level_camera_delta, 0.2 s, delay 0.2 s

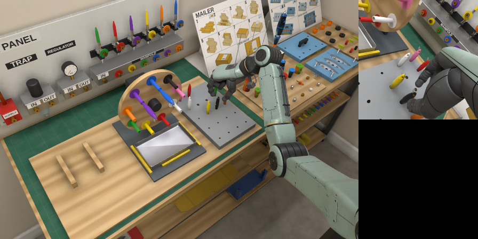R 179 822 871, -6 100 3, -89 -6 46, 16, tips 19 32 149, 20 81 150, 8 53 89, -13 49 79. Base. Camera 1732, 2 74 67, 100 -3 0

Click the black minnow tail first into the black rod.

R500527501500500500493t500505500i500496500m500500500r500500500 B500500500
